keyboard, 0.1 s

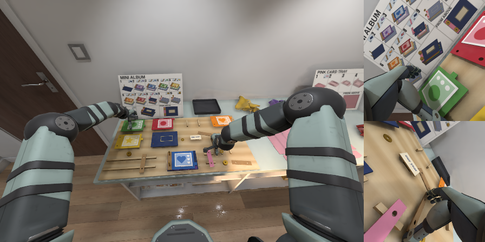R 190 598 395, 13 99 1, -3 -1 100, 81, tips 13 -14 101, 18 95 102, 3 91 104, -11 88 102. L -309 550 547, -1 100 1, 4 1 -100, 81, tips 13 24 96, 18 -102 96, 3 -103 98, -10 -103 94. Base. Camera 616, 0 71 71, 100 0 0

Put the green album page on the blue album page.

R> x1 L> a1 w1
